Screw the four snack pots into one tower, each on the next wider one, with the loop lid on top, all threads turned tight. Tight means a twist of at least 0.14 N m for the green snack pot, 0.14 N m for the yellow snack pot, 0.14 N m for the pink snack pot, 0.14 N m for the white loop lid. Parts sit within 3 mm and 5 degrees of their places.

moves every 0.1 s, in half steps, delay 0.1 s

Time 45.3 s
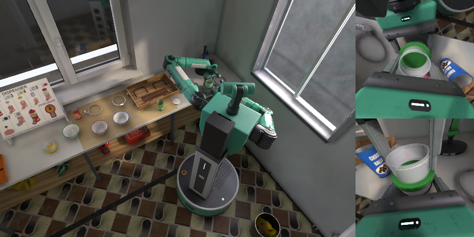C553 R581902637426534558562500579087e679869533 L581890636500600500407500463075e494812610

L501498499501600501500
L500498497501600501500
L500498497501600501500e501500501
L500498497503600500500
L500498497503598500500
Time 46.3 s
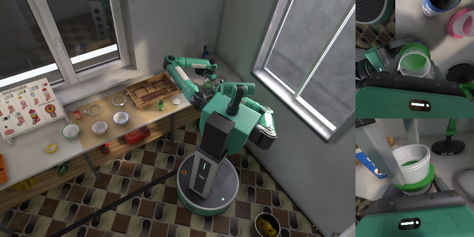C553 R581902638427534559563500578087e679869534 L581890636500600500454500589076e495811610

hold
hold
hold
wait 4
L503496497500502500519
hold
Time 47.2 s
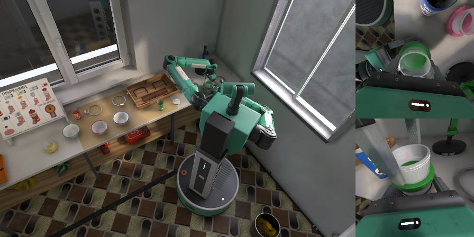C553 R581902637427534559563500578087e679869533 L581890636500600500455500589075e494811610

hold
hold
L498486496
L498464496
L499438501501494499500
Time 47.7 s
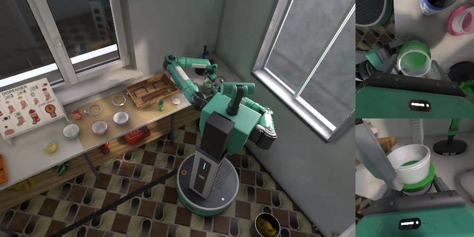C553 R581902637426534558562500579087e679869533 L581888635500600499456501590094e494811610

L496414510503484500500
L492408528500458500500
L487420554500422500500e506478500
L483440573500396500500e513476504
L482452577500388500500e519476507
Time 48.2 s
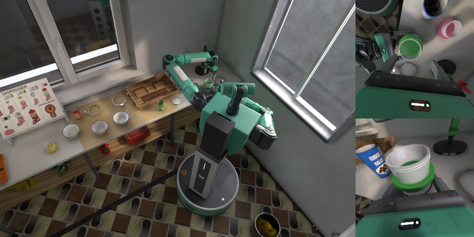C553 R581902637426534558562500579087e679869533 L579868644500600500424500565094e493806608

R500486497 L481456578500388500500
R500464497 L481456575500388500500
R503440489 L482460571500394500500
R508420474 L483466564501406499500e526482511
R516408460 L489470550503426500500
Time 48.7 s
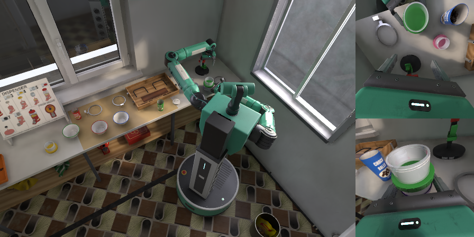C553 R581894636426534558562500579087e685858536 L574858664500600499404500472094e498802610

R518402446e561432494 L492476534503446500500
R518404440e555472480 L496486518500468500500
R517410444 L497492506500486500500
R513424454 L499496499
R509446464
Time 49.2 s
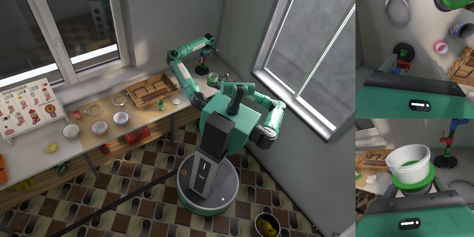C553 R586870624426534558562500578087e698848532 L572854671500600500420500441094e500800611

R505468477
hold
hold
hold
hold
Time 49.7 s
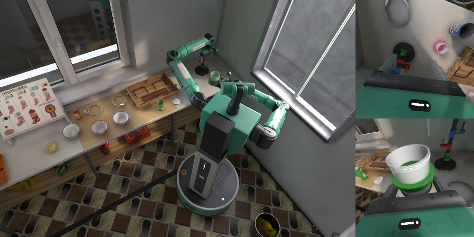C553 R587865621426534558562500579087e700847531 L572854671500600500419500441094e500800611

hold
R500498497
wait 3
B500501501
B499503507
B498506515
B497510523
B496513531
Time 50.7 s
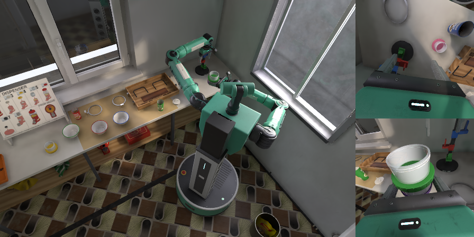C553 R581865621424534556560500580087e696847537 L565854671500600500421500439094e493800608

R499498499 L499498499 B494516539
B493519546
B492523552
B491525559
B490527565
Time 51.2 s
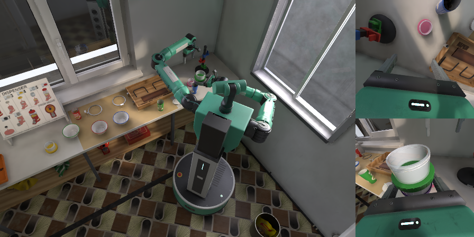C553 R548865622417534543546500589087e672847557 L523854668500600500432500427094e460800593

B489529570
B489531574
B488532579
B487534582
B486535584
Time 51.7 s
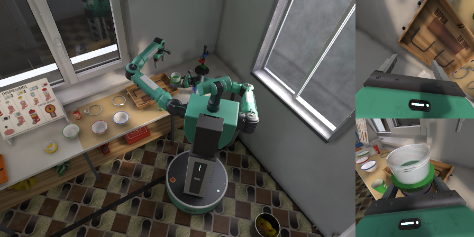C553 R493865610408534520521500598087e629847582 L457854649500600500454500411094e415800558

B486536586
B486536587
B486536587
B486535586
B486535584
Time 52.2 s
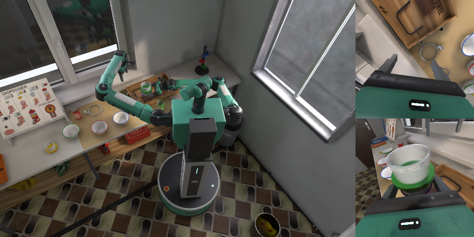C553 R436865578407534490490500599087e574847593 L390854604500600500483500401094e378800505

B487534582
B487533579
B488531576
B489529571
B490527566
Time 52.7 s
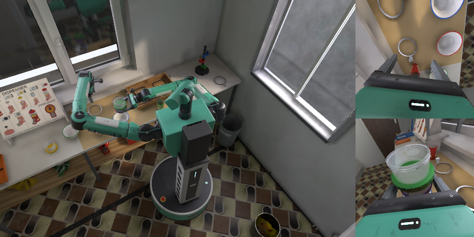C553 R394865535413534464462500592087e523847589 L343854546500600500512500401094e360800449

B491525560
B492523555
B493520548
B494517540
B495514533
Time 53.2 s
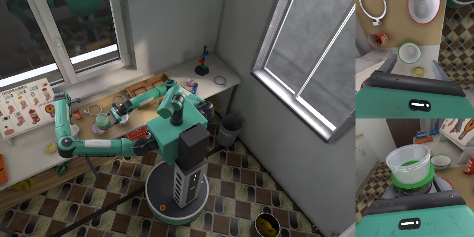C553 R373865498422534447444500583087e491847578 L321854499500600500532500405094e357800410

B497510525
B498507517
B499504509
hold
hold
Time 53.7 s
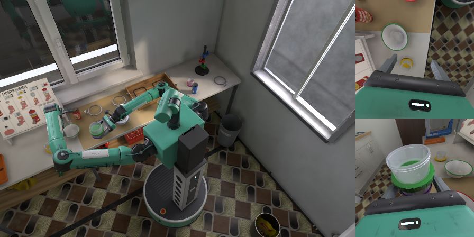C553 R368865485426534442438500579087e482847574 L315854482500600500538500408094e357800398

L500500500500496500497
L483514495500480500500
L463532490500462500500
L440556485500438500500
L423572482501418501500
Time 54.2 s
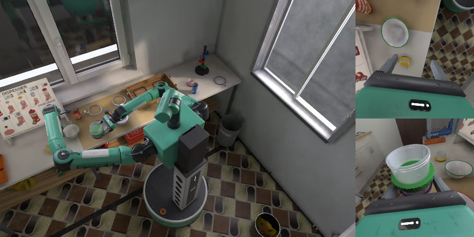C553 R368865485426534442438500579087e482847574 L310859481501600500555500417091e356802401

L415582479501408501500e487520543
L413584478501404501500
L413580478500406503500
L420574479500414503500
L440558485500434503500
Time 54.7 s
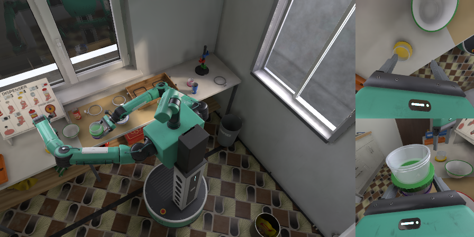C553 R368865485426534442438500579087e482847574 L287881475500600500599500484091e353810412

L460540490500454503500
L482518496501476501500
L496502499
hold
L504496498499500501500
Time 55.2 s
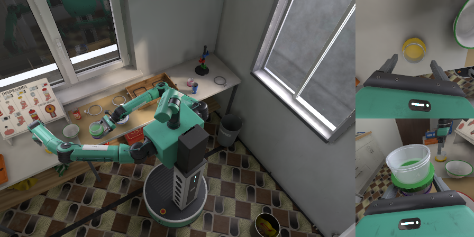C553 R368865485426534442438500579087e482847574 L280889473500600500599500513091e352813417

hold
hold
L503496500
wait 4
L503496497
hold
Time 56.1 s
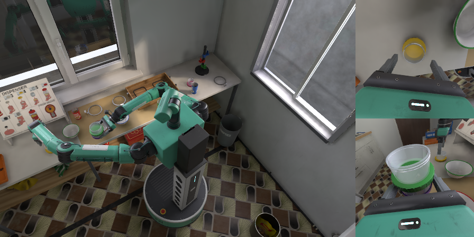C553 R368865485426534442438500579087e482847574 L280889473500600500599500513091e352813417

hold
hold
L500510506
L496526510500500500493
L497540509
L500546503500500500494
